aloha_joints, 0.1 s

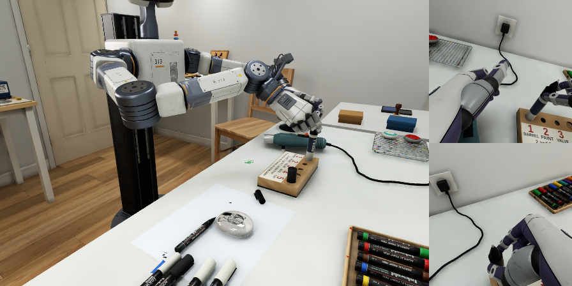R joints 77 27 -73 89 35 -67 115, 722 -47 129, 38 57 -73, 81 -58 -2, 9, tips 16 29 124, 15 60 125, 6 45 63, -10 43 56, -22 42 51. L joints 76 41 -79 104 37 -50 116, 657 55 120, 28 -71 -64, -93 -37 0, 0, tips 64 -96 80, 23 -80 105, 5 -84 111, -13 -78 106, -32 -68 91. Torso joints 527. Base. Camera 879 -795 350, -51 78 -35, 84 55 0
[1.328, 0.721, -1.385, 1.815, 0.646, -0.871, 2.024, 0.00, 0.064, -0.096, 0.080, 0.023, -0.080, 0.105, 0.005, -0.084, 0.111, -0.013, -0.078, 0.106, -0.032, -0.068, 0.091, 1.340, 0.477, -1.279, 1.547, 0.611, -1.170, 2.007, 0.09, 0.016, 0.029, 0.124, 0.015, 0.060, 0.125, 0.006, 0.045, 0.063, -0.010, 0.043, 0.056, -0.022, 0.042, 0.051, 0.527, 0.000, 0.000, 0.000]

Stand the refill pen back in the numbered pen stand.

[1.328, 0.721, -1.386, 1.815, 0.646, -0.872, 2.024, 0.00, 0.064, -0.095, 0.080, 0.023, -0.081, 0.105, 0.005, -0.084, 0.111, -0.014, -0.078, 0.106, -0.032, -0.068, 0.091, 1.337, 0.475, -1.286, 1.561, 0.584, -1.177, 2.020, 0.00, 0.018, 0.048, 0.117, 0.018, 0.042, 0.118, 0.006, 0.045, 0.063, -0.011, 0.042, 0.056, -0.021, 0.042, 0.050, 0.527, 0.000, 0.000, 0.000]
